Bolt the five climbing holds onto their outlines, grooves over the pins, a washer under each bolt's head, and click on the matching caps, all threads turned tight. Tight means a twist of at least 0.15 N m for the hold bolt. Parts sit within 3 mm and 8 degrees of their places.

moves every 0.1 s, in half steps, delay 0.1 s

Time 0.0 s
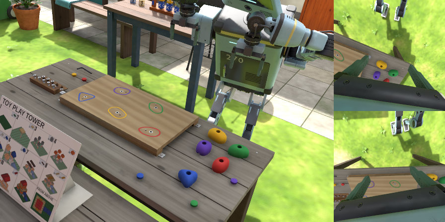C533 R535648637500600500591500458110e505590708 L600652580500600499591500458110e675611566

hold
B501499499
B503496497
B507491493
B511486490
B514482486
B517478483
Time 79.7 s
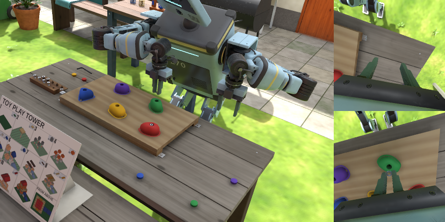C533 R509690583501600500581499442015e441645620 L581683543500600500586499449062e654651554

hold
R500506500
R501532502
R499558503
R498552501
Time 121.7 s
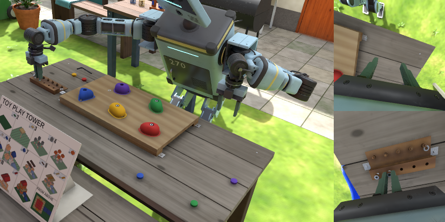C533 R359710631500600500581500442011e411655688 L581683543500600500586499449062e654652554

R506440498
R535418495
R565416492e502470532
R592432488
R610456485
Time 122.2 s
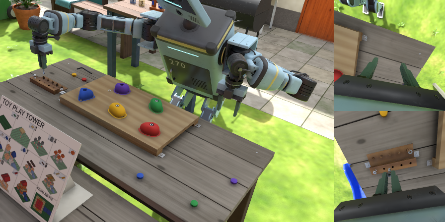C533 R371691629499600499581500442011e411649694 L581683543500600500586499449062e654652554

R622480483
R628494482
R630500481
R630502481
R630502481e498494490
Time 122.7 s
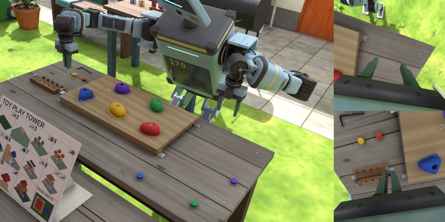C533 R401688624499600499581501442011e412649699 L581683543501600500586499449062e654652554

R632502481e497490482
R634502480
R632504481
R628502482
R624500482
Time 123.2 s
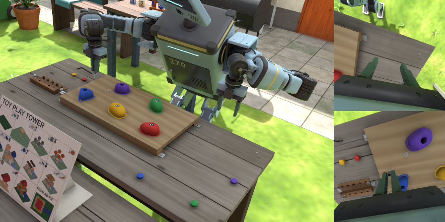C533 R439688619499600499581500442011e411648689 L581683543501600500586499449062e654651554

R611500482e500486429
R596502486
R575502490
R559502492
R539500496
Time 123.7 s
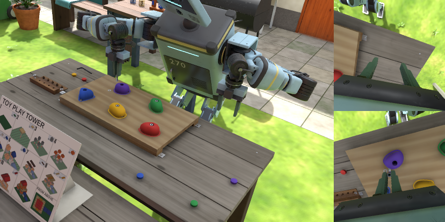C533 R462688616500600500581500442011e412645673 L581683543501600500586499449062e654651554

R525500497
hold
R504500499
hold
hold
R500524500
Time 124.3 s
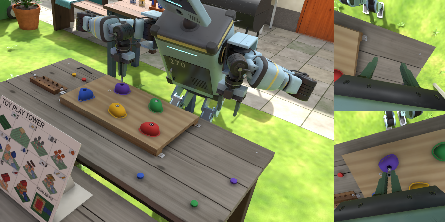C533 R465688615501600500581499442011e412645670 L581683543500600500586499449062e654651554

R498546501
R498546501
R500532500
R500528500
R500530500
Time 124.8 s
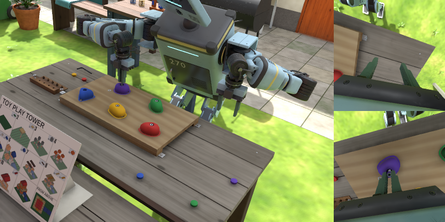C533 R466698615501600500581499442011e412650671 L581683543500600500586499449062e654651554

hold
R500506500
hold
hold
R500500500
R500498500500500500507
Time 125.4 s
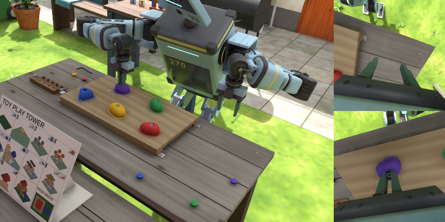C533 R465700615501600500581499442011e412651671 L581683543500600500586499449062e654651554

hold
hold
R500498500
R496496500500498500504
R468480502500492500500e496484527
R437466503500486500500
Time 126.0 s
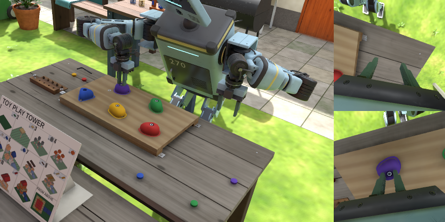C533 R465700615501600499582499442022e412651671 L581683543500600500586499449062e654651554

R404472507500478500500
R381490510500470500500
R371500511500468500500
R369500510501468502500
R369500510501468502500
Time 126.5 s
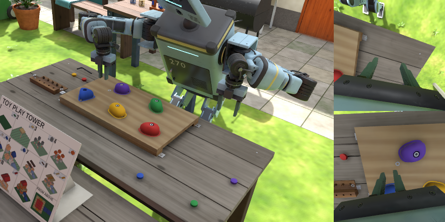C533 R436695617501600499593499463022e411651691 L581683543500600500586499449062e654652554

R371502510501468502500e503498535
R373508509501472502500e502496523
R374516508498476501500
R384538506498482501500
R399556505501490502500
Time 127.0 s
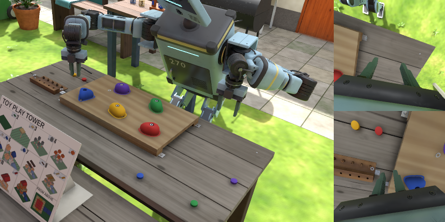C533 R402697620501600499599499488022e411651697 L581683543500600500586499449062e654651554

R432568503
R464568501
R487554499
R497534499
R501516497
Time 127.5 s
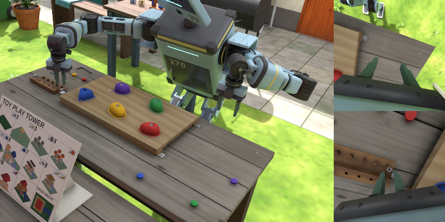C533 R389712621500600500600500490022e411655695 L581683543500600500586499449062e654651554

hold
hold
hold
R500508500
R500518500
R500524500
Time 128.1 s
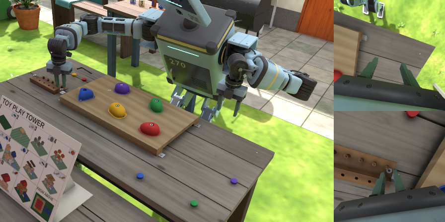C533 R389715621500600500600500490022e411656695 L581683543500600500586499449062e654651554

R500520500
R500512500
hold
R500502500500500500490
hold
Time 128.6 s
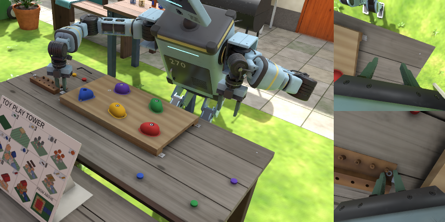C533 R389719621500600500600500490022e411657695 L581683543500600500586499449062e654651554

hold
hold
hold
hold
R500478500
R503450497e499482498
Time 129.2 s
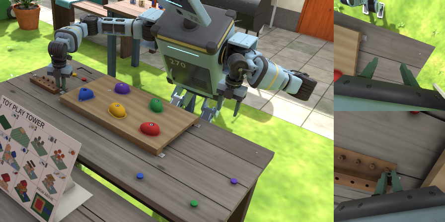C533 R389718621500600500600500491014e411657695 L581683543500600500586499449062e654651554

R516418485e499470496
R533400474
R553402460
R570414447
R582446440
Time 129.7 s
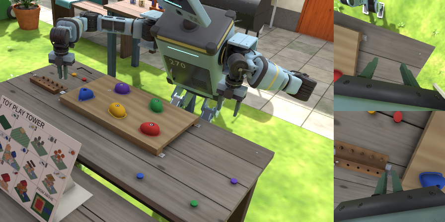C533 R397696614500600499600500490014e411650688 L581683543500600500586499449062e654652554

R587470436
R581488438
R573498446
R561502457e506494455
R547500467e506490466
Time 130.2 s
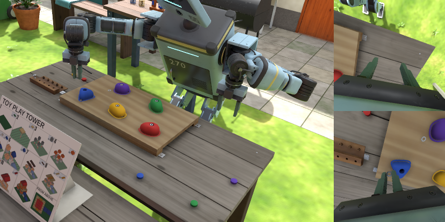C533 R419690599500600500600500490014e411648673 L581683543501600500586499449062e654651554

R530500478
R518502486
hold
hold
R500500500
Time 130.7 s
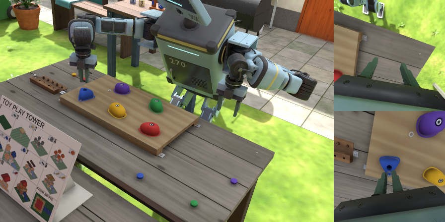C533 R424690594500600500600500490014e412647670 L581683543501600500586499449062e654651554

hold
R500506500
R500532500
R500556500
R498552501
R500532500
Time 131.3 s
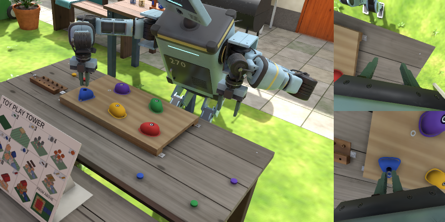C533 R425698594500600500600500490014e412651670 L581683543500600500586499449062e654651554

R500514500
hold
hold
hold
R500498500500500500504
hold
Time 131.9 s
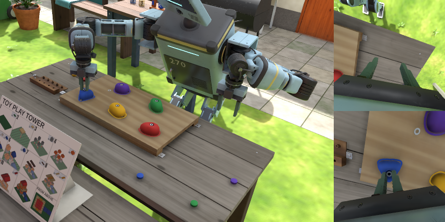C533 R424700594500600500600500490015e412652670 L581683543500600500586499449062e654651554

R500500500
hold
R486490508500504500505
R461470522500510500500
R432466540498516501500
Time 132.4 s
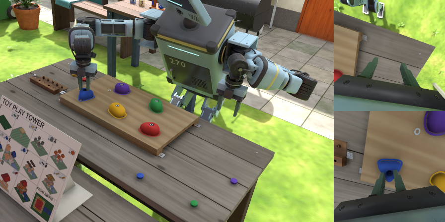C533 R423700595500600500599500489023e412652671 L581683543500600500586499449062e654651554

R405482554500522500500
R389496563500528500500e495494560
R386500566500528500500e497492553
R388498565500528500500
R387500563500528500500
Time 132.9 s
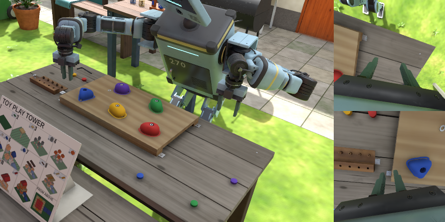C533 R399695609500600499595500469023e411650685 L581683543500600500586499449062e654651554

R385502564501528502500
R387502563501528502500
R393508561501524502500
R400522558501518502500e501502497
R416534548501512502500e500504489
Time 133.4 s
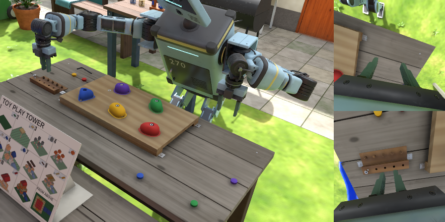C533 R369696626500600500584500446023e411651690 L581683543500600500586499449062e654652554

R433542537e497506482
R454538524
R471524513
R485514506
R493506503
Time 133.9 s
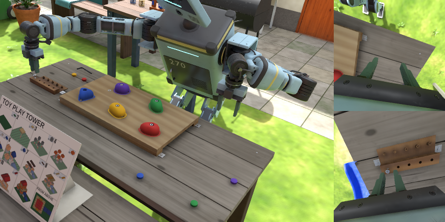C533 R353704636500600500581500442023e411652687 L581683543500600500586499449062e654652554

hold
hold
R502500499
hold
hold
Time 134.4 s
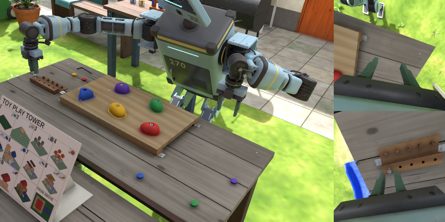C533 R352705636499600500581501442023e411653686 L581683543500600500586499449062e654652554

R500510500
R500518500
R500522500
R500520500
R500514500
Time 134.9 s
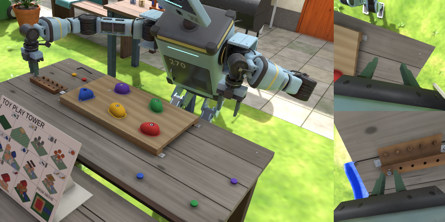C533 R352709636499600500581501442023e411654686 L581683543500600500586499449062e654652554

R500506500500500500484
hold
hold
hold
R500494500
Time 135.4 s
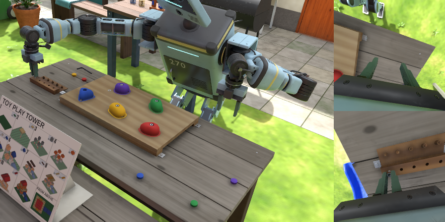C533 R352710636499600500581501442011e411654686 L581683543500600500586499449062e654652554

R500468500
R505438496
R530418484
R557416469
R581434455e500476517
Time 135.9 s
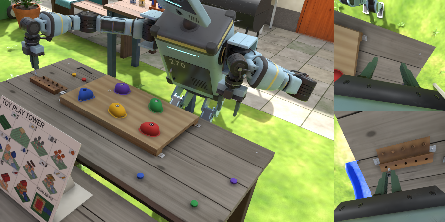C533 R358694633499600500581501442011e411650688 L581683543501600500586499449062e654652554

R597456445499500498500
R607478439
R613494437
R615502436
R614502434e499500470
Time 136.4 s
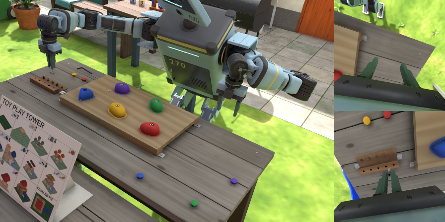C533 R386688617499600499581501442011e411648689 L581683543501600500586499449062e654652554

R616502433e499494460
R615502436e501494452
R606502442e502498450
R595500446e504496449
R578500457
